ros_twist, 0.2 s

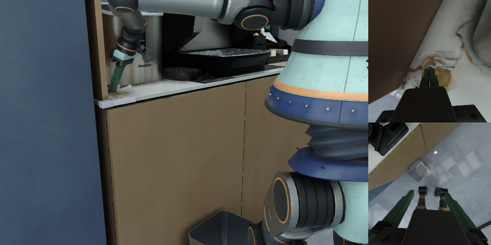R 405 69 1063, 0 0 -100, 0 -100 0, 80. L 320 636 867, 13 40 -91, 96 -29 1, 2. Camera -793 387 1079, 96 1 -28, 1 -100 -1

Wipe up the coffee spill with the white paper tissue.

right_twist: {linear: {x: 0.000, y: 0.000, z: 0.000}, angular: {x: 0.00, y: 0.00, z: 0.00}}
right_gripper: {position: 0.080}
left_twist: {linear: {x: -0.014, y: -0.008, z: 0.001}, angular: {x: 0.00, y: 0.00, z: 0.00}}
left_gripper: {position: 0.005}
